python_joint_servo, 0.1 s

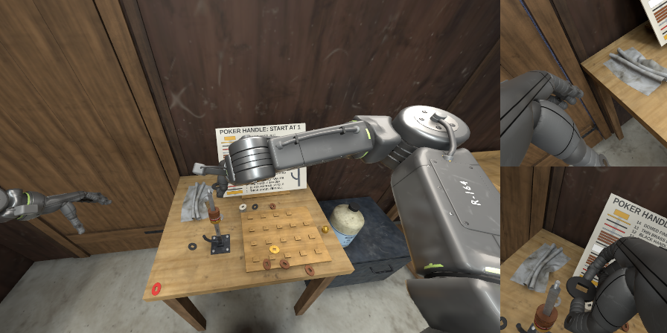R joints 107 34 -95 127 61 -74 112, 460 1 298, 6 36 -93, 100 -9 2, 12, tips 14 22 91, 14 55 92, 5 37 53, -8 36 47, -18 35 43. L joints 110 78 -120 94 117 -44 -6, 521 370 202, -9 -33 -94, -97 26 0, 81, tips 13 10 103, 18 -89 104, 3 -90 105, -11 -90 102, -24 -88 86. Torso joints 719. Base. Camera 138 -16 621, 76 -16 -62, -21 -98 0
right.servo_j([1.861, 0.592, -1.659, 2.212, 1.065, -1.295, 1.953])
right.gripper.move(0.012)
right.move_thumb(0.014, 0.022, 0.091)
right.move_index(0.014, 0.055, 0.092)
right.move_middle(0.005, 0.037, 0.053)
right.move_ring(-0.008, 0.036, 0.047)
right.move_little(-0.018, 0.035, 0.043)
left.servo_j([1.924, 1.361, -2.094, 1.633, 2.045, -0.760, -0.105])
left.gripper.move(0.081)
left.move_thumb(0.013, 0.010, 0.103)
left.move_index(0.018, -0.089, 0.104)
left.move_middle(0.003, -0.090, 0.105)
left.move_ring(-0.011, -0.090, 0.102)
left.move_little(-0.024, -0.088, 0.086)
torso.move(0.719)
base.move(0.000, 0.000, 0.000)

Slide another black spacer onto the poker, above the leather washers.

right.servo_j([1.859, 0.584, -1.660, 2.207, 1.062, -1.294, 1.955])
right.gripper.move(0.000)
right.move_thumb(0.014, 0.026, 0.089)
right.move_index(0.016, 0.048, 0.089)
left.servo_j([1.923, 1.361, -2.094, 1.633, 2.046, -0.760, -0.106])
